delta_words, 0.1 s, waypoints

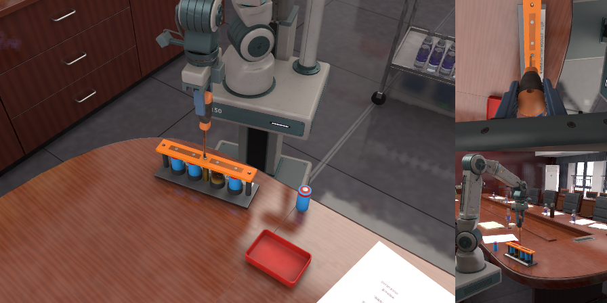R -52 648 795, -1 100 1, 33 -1 94, 31. Camera 1682, 0 71 71, 100 0 0

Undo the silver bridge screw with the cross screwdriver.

R near 2 cw 29 close 9
